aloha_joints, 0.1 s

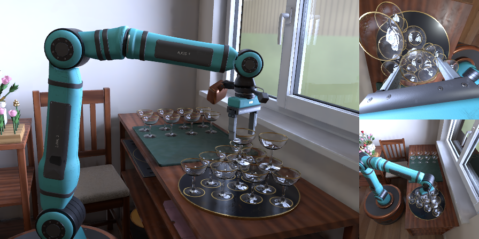R joints -13 1 97 0 82 -134, 652 142 980, 0 0 -100, -54 -84 0, 86. Base. Camera 743 -934 1295, -26 93 -25, 96 28 3
[-0.236, 0.018, 1.685, 0.002, 1.436, -2.333, 0.78, 0.000, 0.000, 0.000]

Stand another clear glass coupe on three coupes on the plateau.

[-0.235, 0.018, 1.696, 0.002, 1.425, -2.334, 0.75, 0.000, 0.000, 0.000]
